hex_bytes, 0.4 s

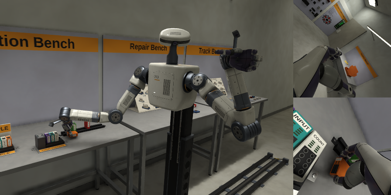R -525 615 1455, 29 92 25, -62 -2 78, 46, tips 14 16 124, 24 77 125, 6 77 125, -10 40 60, -21 40 54. L 287 -1 706, -71 -7 -70, -70 -1 71, 96, tips 15 12 123, 21 -106 124, 4 -106 125, -13 -107 122, -28 -104 102. Camera 654, 1 22 98, 100 -4 0

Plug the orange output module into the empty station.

7857DF66B730BA5849AC480080080080080080080080080080180B7EA7FC80A7F18007FF7FF800800800000800800800800800800800800800800800800800800800
